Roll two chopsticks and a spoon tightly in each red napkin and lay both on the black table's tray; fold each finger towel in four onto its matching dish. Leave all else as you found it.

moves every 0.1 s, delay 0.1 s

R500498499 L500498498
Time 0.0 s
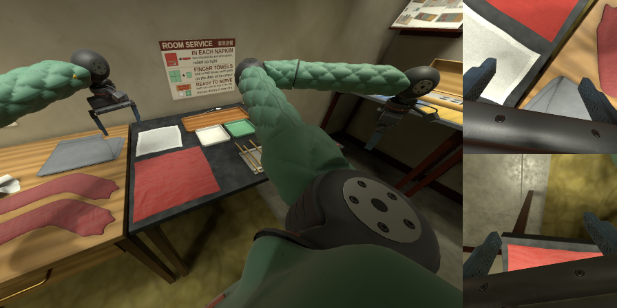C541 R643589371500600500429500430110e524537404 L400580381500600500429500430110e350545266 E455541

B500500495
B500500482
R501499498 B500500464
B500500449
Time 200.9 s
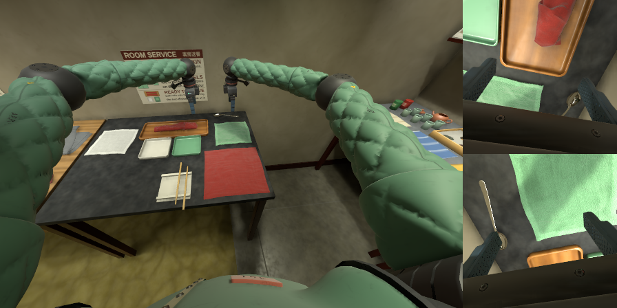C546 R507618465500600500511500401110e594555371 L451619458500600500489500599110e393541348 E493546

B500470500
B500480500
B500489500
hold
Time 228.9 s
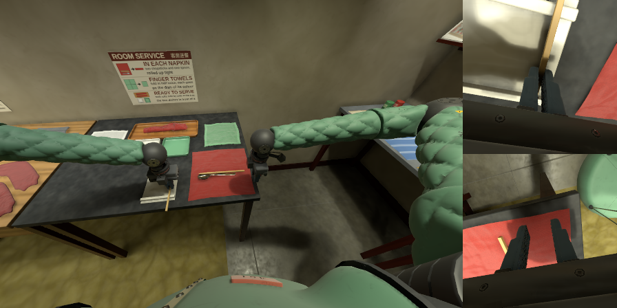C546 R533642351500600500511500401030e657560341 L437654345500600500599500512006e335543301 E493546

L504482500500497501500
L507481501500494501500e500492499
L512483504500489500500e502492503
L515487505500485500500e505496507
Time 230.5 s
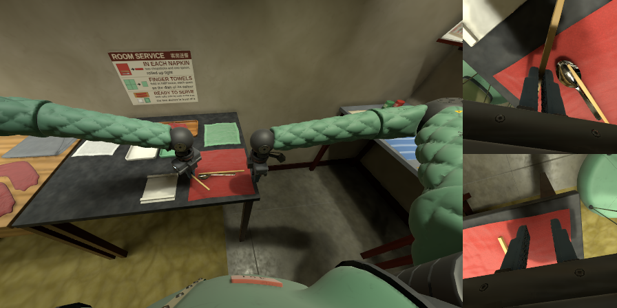C546 R533642351500600500511500401030e657560341 L462643353499600500563500578006e352541322 E493546

L524501506501482499500
L524500506501482499500e513504512
L524500506500482500500
L524501506500483500500
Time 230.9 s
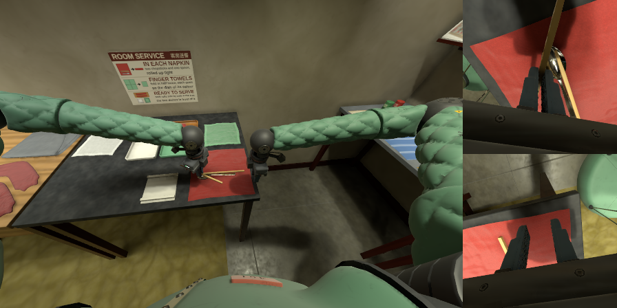C546 R533642351500600500511500401030e657560341 L472643356500600500541500591006e359543329 E493546

L523501506500483500500
L523501506500483500500
L525503506500483500500
L526506506500483500500e518509513
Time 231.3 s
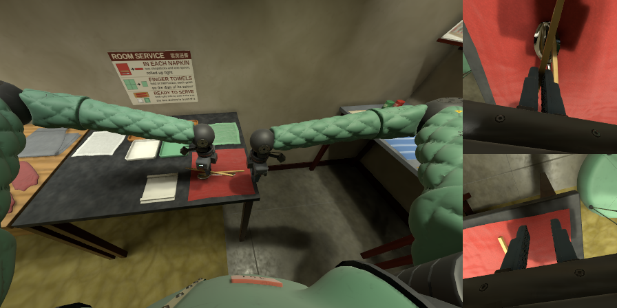C546 R533642351500600500511500401030e657560341 L481643359500600500517500598006e367545335 E493546

L526510506500484500500e518509513
L524512504500486500500
L519510503501489500500
L513508501501492500500
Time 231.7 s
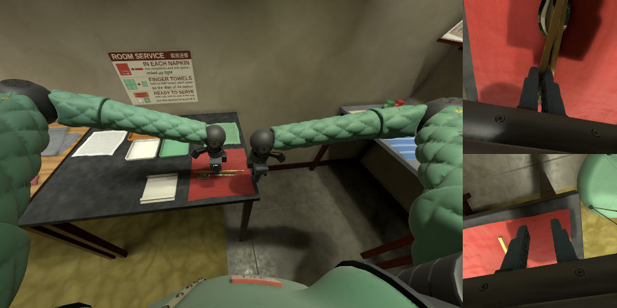C546 R533642351500600500511500401030e657560341 L491647361500600500495500600006e377549341 E493546

L507503501
L503501500
hold
hold
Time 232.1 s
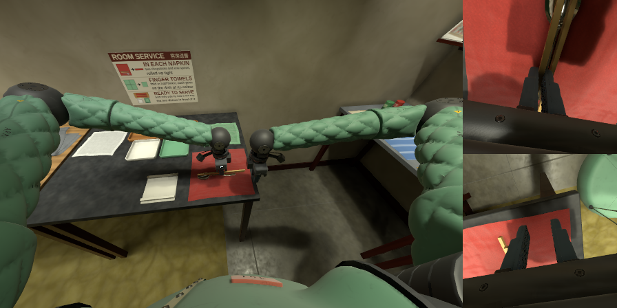C546 R533643351500600500511500401030e657560341 L494649362500600500488500599006e380551343 E493546

L501501499
L501504499
L502506499
L502506499
L502505499
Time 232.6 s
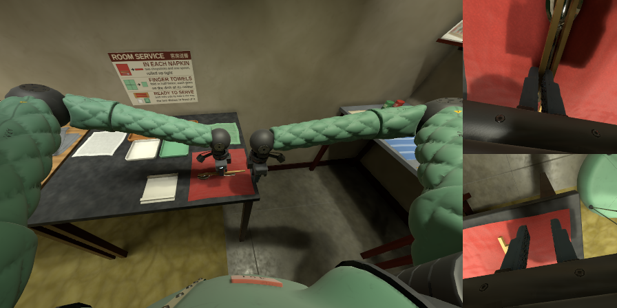C546 R533643351500600500511500401030e657560341 L494651362500600500488500599006e380552343 E493546

L502505499
L502506499
L501505499499500500500
L501502499
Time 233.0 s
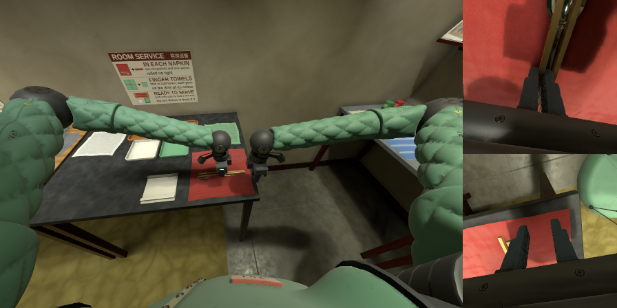C546 R533643351500600500511500401030e657560341 L495653362500600500488500599006e381553344 E493546

hold
hold
L501500499500500500506
hold
hold
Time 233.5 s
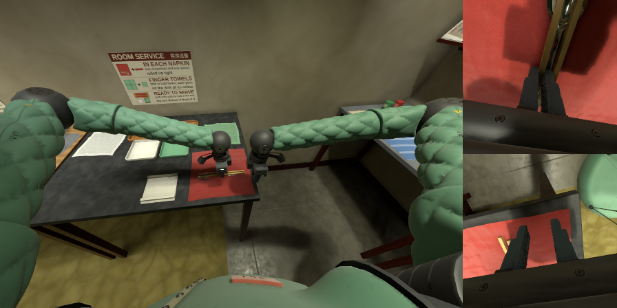C546 R533643351500600500511500401030e657560341 L495654362500600499488501599006e381554344 E493546

hold
hold
hold
hold
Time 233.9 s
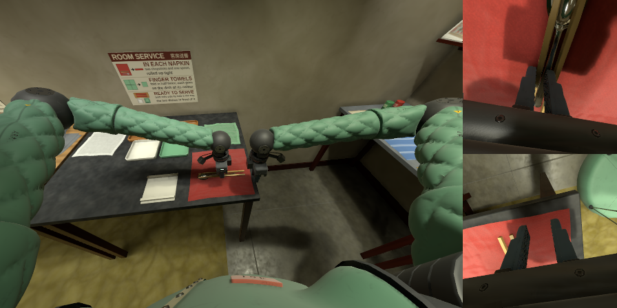C546 R533643351500600500511500401030e657560341 L495654362500600499488501599012e381554344 E493546

L501495499501500500500
L500490498501500500503
L496487495
L492487490500501500508
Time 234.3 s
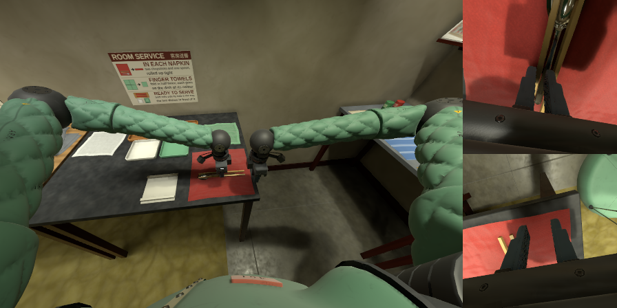C546 R533643351500600500511500401030e657560341 L494651361500600500488500599015e380553343 E493546

L485491485e481491488
R500500499 L481495480500500500507e477495485
R498501498 L478498479e472497482
R494501497 L478498477500500500503e473501481
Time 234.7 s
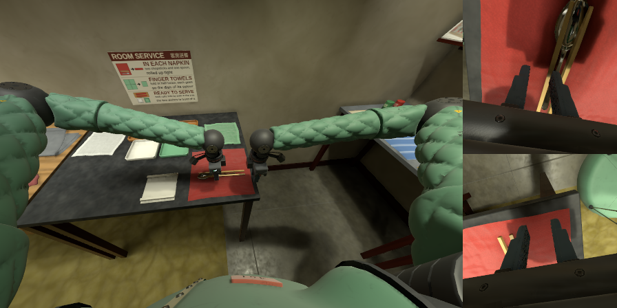C546 R532642351500600500511500401030e656560341 L488648355500600500488500599027e374549340 E493546

R489503496 L479500477e474502481
R485504495 L481504476e476504482
R482505493 L484507478e479505484
R480504493 L487507481
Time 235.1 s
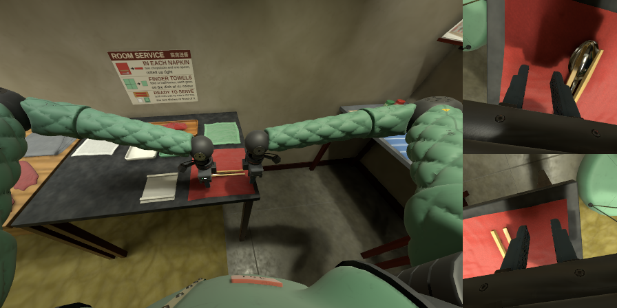C546 R527643349500600500511500401030e653561345 L479648346500600500488500599030e365549333 E493546

R479509492 L491508485
R480511492 L495506490
R483512493 L498502494
R488512495
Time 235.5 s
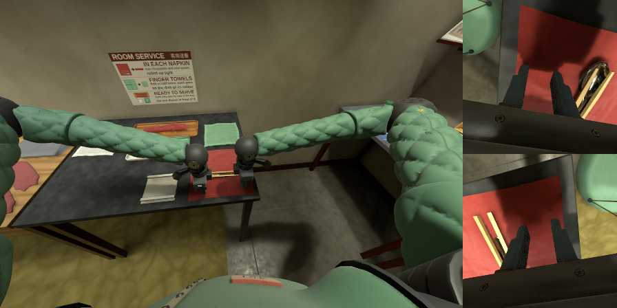C546 R519647346500600500511500401030e644565351 L475652341500600500488500599030e361551330 E493546

R492511497 L501500499
R495508497
R498504498
R500501499
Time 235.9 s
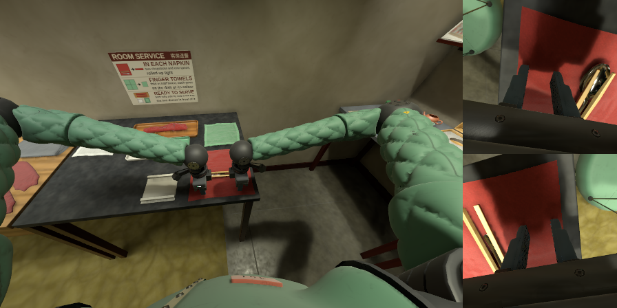C546 R515651345500600500511500401030e639568354 L475652341500600500488500599030e360551330 E493546

hold
hold
R501504499 L501504499
R501509499 L501509499
R501512499 L501512498
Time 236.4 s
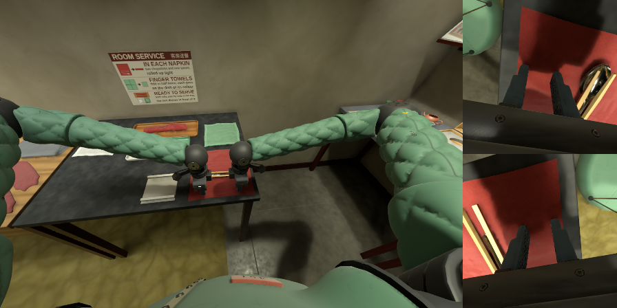C546 R515652345500600500511500401030e639569354 L475653341500600500488500599030e360552330 E493546

R501512499 L501511499
L501507499
R501503499 L502503499500500501500
R501500499
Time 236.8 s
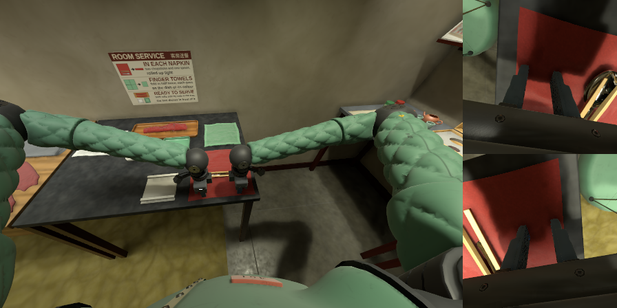C546 R515656345500600500511500401030e638571353 L475657340500600500488500599030e361555330 E493546

hold
hold
L500500499
hold
R500500499 L500500499
